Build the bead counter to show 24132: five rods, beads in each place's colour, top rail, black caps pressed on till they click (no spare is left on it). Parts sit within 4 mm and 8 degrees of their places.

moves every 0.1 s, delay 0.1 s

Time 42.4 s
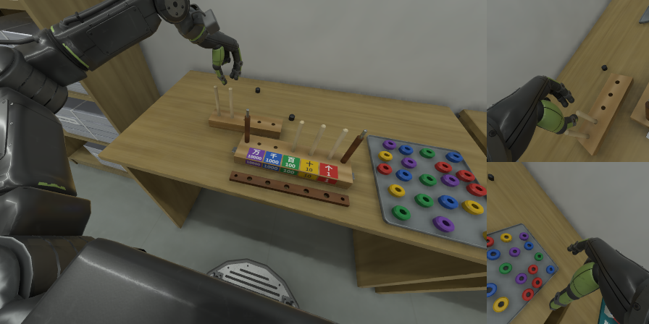C552 R655546319500600503494497600096t515488623i523606624m506606625r490540566l479539560e629535238 L488556380508599507428510432022t516472624i524434625m506435626r490459566l479460559e406531319

L499519499e497504499
Re500497499 L499518499
L499514498t499496500i500505500m500505500
L499508499
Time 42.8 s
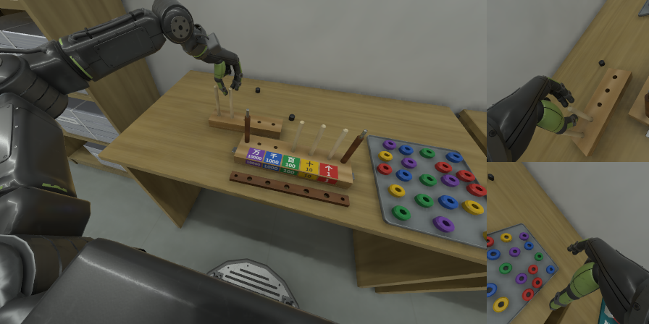C552 R655546319500600503494497600096t515488623i523606624m506606625r490540566l479539560e629535238 L488564380508599507428510432022t516472624i524434625m506435626r490459566l479460559e405533319

L499501499t500496500i499505500m500506500
Lt500496500i499505500m500506500
Lt500496500i500505500m500506500
Lt500496500i500505500m500506500
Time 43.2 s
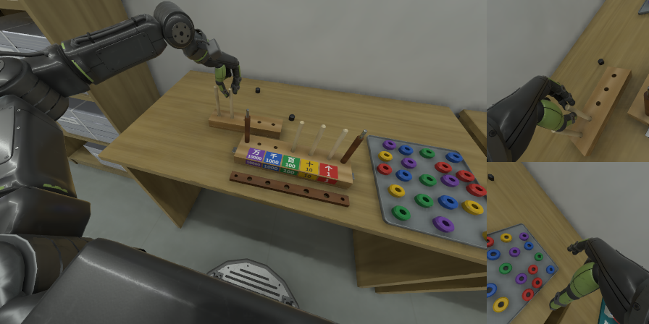C552 R655546319500600503494497600096t515488623i523606624m506606625r490540566l479539560e629535237 L488566380508599507428510432009t515467624i523441625m506443626r490459566l479460559e405534319

Lt500496500i500505500m500506500
Lt500499500i500503500m500501499
Lt500494498i499503499m500502498r500500499
Lt501488496i499504498m500504497r500500497l500500497
